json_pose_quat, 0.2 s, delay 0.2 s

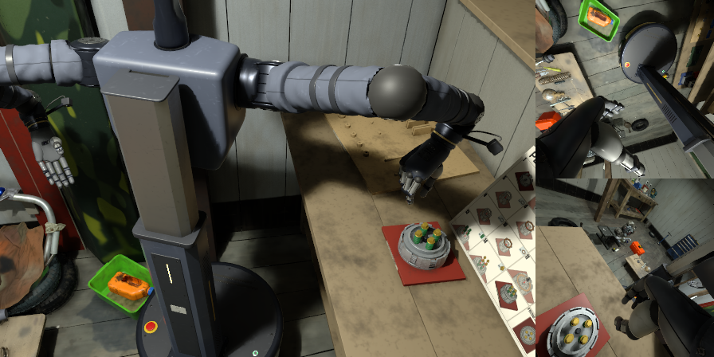R 29 -576 1014, 0 -1 -100, -73 68 -1, 14, tips 14 27 124, 15 67 125, 7 44 74, -10 40 66, -22 39 60. L 11 376 912, -63 -77 -9, -1 -11 99, 96, tips 15 12 123, 21 -106 124, 4 -106 125, -13 -107 122, -28 -104 102. Base. Camera -802 -437 1798, 70 19 -69, 25 -97 -1
{"right": {"position": [0.029, -0.576, 1.014], "rotation": [0.001, -0.398, 0.917, -0.004], "gripper": 0.014, "thumb": [0.014, 0.027, 0.124], "index": [0.015, 0.067, 0.125], "middle": [0.007, 0.044, 0.074], "ring": [-0.010, 0.040, 0.066], "little": [-0.022, 0.039, 0.060]}, "left": {"position": [0.011, 0.376, 0.912], "rotation": [0.629, 0.703, -0.225, -0.244], "gripper": 0.096, "thumb": [0.015, 0.012, 0.123], "index": [0.021, -0.106, 0.124], "middle": [0.004, -0.106, 0.125], "ring": [-0.013, -0.107, 0.122], "little": [-0.028, -0.104, 0.102]}, "base": [0.000, 0.000, 0.000]}

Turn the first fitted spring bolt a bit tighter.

{"done": true}
